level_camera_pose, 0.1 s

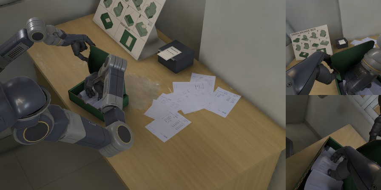R -188 1042 1145, 1 100 0, -75 1 66, 29, tips 15 25 124, 23 69 125, 6 69 125, -10 40 66, -21 39 60. L -209 906 1221, 42 89 -14, -63 17 -76, 11, tips 13 -38 121, 23 -65 124, 6 -63 123, -9 -40 63, -21 -39 58. Base. Camera 1060, 0 67 74, 100 0 0
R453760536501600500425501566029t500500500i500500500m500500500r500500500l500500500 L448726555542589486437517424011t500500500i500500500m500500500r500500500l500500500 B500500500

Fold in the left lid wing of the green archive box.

R453762536501600499425502566031i500503500m499502501r499500500 L451726554542589485437517424000t505479491i499512497m500510497r500500497l501500498
